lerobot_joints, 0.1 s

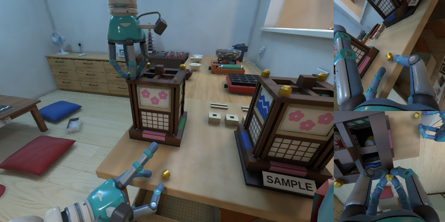R joints 99 56 -102 94 107 -69 -19, 494 -239 204, -1 0 -100, 34 94 0, 12, tips 0 -12 122, 12 0 123, 0 13 122, -13 0 122. L joints 55 11 -101 75 -125 -19 -88, 320 -169 18, 1 -98 -21, -100 -1 1, 28, tips 0 21 123, 95 0 110, 0 -21 123, -92 0 112. Torso joints 474. Base. Head -41 30. Camera 145 -59 313, 66 -57 -50, -65 -76 0
{"right_j1.pos": 98.8, "right_j2.pos": 56.4, "right_j3.pos": -102.1, "right_j4.pos": 93.9, "right_j5.pos": 106.6, "right_j6.pos": -69.2, "right_j7.pos": -18.6, "right_grip.pos": 10, "right_thumb_x.pos": 0.0, "right_thumb_y.pos": -12.4, "right_thumb_z.pos": 122.3, "right_index_x.pos": 12.3, "right_index_y.pos": 0.0, "right_index_z.pos": 122.8, "right_middle_x.pos": 0.0, "right_middle_y.pos": 13.0, "right_middle_z.pos": 122.1, "right_ring_x.pos": -12.9, "right_ring_y.pos": 0.0, "right_ring_z.pos": 122.3, "left_j1.pos": 55.4, "left_j2.pos": 11.5, "left_j3.pos": -101.0, "left_j4.pos": 75.0, "left_j5.pos": -125.1, "left_j6.pos": -19.1, "left_j7.pos": -87.6, "left_grip.pos": 22, "left_thumb_x.pos": 0.0, "left_thumb_y.pos": 20.5, "left_thumb_z.pos": 122.8, "left_index_x.pos": 95.1, "left_index_y.pos": 0.0, "left_index_z.pos": 109.6, "left_middle_x.pos": 0.0, "left_middle_y.pos": -20.7, "left_middle_z.pos": 123.0, "left_ring_x.pos": -92.0, "left_ring_y.pos": 0.0, "left_ring_z.pos": 112.3, "t1.pos": 474.5, "forward.pos": 0.0, "left.pos": 0.0, "turn_left.pos": 0.0, "pan.pos": -40.7, "tilt.pos": 29.9}

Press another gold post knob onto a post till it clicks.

{"right_j1.pos": 98.7, "right_j2.pos": 56.4, "right_j3.pos": -102.1, "right_j4.pos": 93.9, "right_j5.pos": 106.5, "right_j6.pos": -69.2, "right_j7.pos": -18.6, "right_grip.pos": 12, "right_thumb_x.pos": 0.0, "right_thumb_y.pos": -14.4, "right_thumb_z.pos": 122.3, "right_index_x.pos": 14.3, "right_index_y.pos": 0.0, "right_index_z.pos": 122.8, "right_middle_x.pos": 0.0, "right_middle_y.pos": 15.0, "right_middle_z.pos": 122.1, "right_ring_x.pos": -14.9, "right_ring_y.pos": 0.0, "right_ring_z.pos": 122.3, "left_j1.pos": 55.4, "left_j2.pos": 11.5, "left_j3.pos": -101.1, "left_j4.pos": 75.0, "left_j5.pos": -125.1, "left_j6.pos": -19.1, "left_j7.pos": -87.5, "left_grip.pos": 22, "left_thumb_x.pos": 0.0, "left_thumb_y.pos": 20.5, "left_thumb_z.pos": 122.8, "left_index_x.pos": 97.1, "left_index_y.pos": 0.0, "left_index_z.pos": 107.6, "left_middle_x.pos": 0.0, "left_middle_y.pos": -20.8, "left_middle_z.pos": 123.0, "left_ring_x.pos": -95.4, "left_ring_y.pos": 0.0, "left_ring_z.pos": 108.9, "t1.pos": 474.5, "forward.pos": 0.1, "left.pos": 0.0, "turn_left.pos": 0.0, "pan.pos": -40.7, "tilt.pos": 29.9}
